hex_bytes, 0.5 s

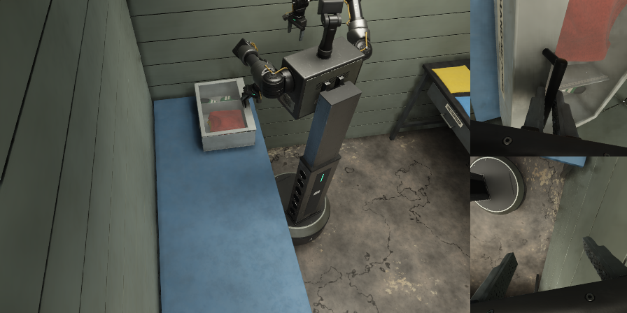R 361 1251 1857, 0 100 0, -57 0 82, 91. L 59 1591 1661, -55 82 17, -84 -53 -14, 11. Base. Camera 1772, 0 80 60, 100 0 0

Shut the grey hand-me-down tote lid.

8008008008008008002C18187C78527E180180BEB7800800800
